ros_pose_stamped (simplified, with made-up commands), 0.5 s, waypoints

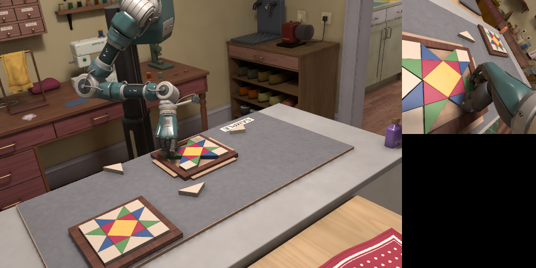R 204 -371 33, 0 0 -100, 17 -98 0, 17, tips 17 24 107, 17 69 108, 6 43 69, -10 41 62, -22 40 56. Base. Camera 631 -1502 664, -25 87 -42, 97 23 -9
pose: {position: {x: 0.2042, y: -0.3710, z: 0.0326}, orientation: {x: -0.996, y: -0.087, z: 0.001, w: 0.002}}
gripper: {position: 0.0175}
thumb: {thumb_x: 0.0170, thumb_y: 0.0237, thumb_z: 0.1066}
index: {index_x: 0.0171, index_y: 0.0688, index_z: 0.1084}
middle: {middle_x: 0.0063, middle_y: 0.0434, middle_z: 0.0693}
ring: {ring_x: -0.0097, ring_y: 0.0412, ring_z: 0.0617}
little: {little_x: -0.0217, little_y: 0.0400, little_z: 0.0560}
base: {forward: 0.0000, left: 0.0000, turn_left: 0.000}

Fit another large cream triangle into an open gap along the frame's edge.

pose: {position: {x: 0.1895, y: -0.3774, z: 0.0471}, orientation: {x: -0.998, y: -0.070, z: 0.000, w: -0.002}}
gripper: {position: 0.0293}
thumb: {thumb_x: 0.0151, thumb_y: 0.0144, thumb_z: 0.1085}
index: {index_x: 0.0152, index_y: 0.0795, index_z: 0.1092}
middle: {middle_x: 0.0063, middle_y: 0.0434, middle_z: 0.0733}
ring: {ring_x: -0.0097, ring_y: 0.0411, ring_z: 0.0652}
little: {little_x: -0.0207, little_y: 0.0390, little_z: 0.0594}
